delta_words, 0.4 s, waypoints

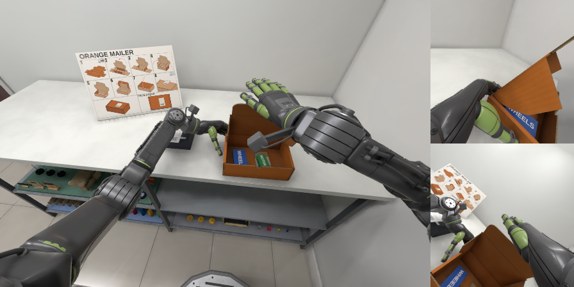R 120 292 372, -7 85 52, -22 -52 83, 29, tips 55 104 75, 27 143 97, 5 153 102, -18 145 97, -40 123 85. L 54 480 465, 64 59 -49, -60 0 -80, 96, tips 15 13 123, 21 -107 124, 3 -108 125, -13 -108 121, -28 -105 101. Base. Head 7 46. Camera 1337, 0 72 70, 100 0 0

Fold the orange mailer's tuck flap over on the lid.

R left 2 down 62 away 2 tipaway 21 ccw 1 tipleft 1 open 1t500500500i500500500m500500500r500500501l500499500 L right 0t500500501i500500500m500500500r500500500l500500500 B500500500
